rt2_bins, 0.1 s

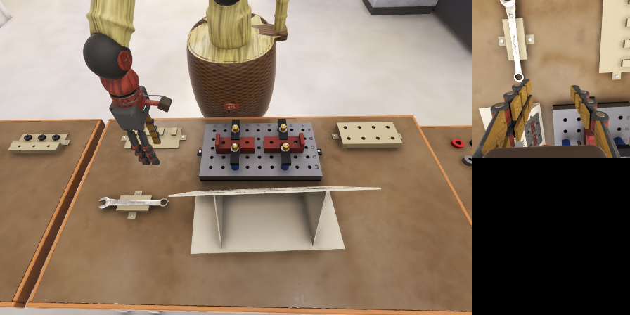R 537 -199 172, 1 -1 -100, -100 1 -1, 61. Base. Camera 958 61 709, -59 -4 -81, -2 100 -4

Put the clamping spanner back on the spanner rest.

0 125 129 130 128 128 128 138 128 128 128
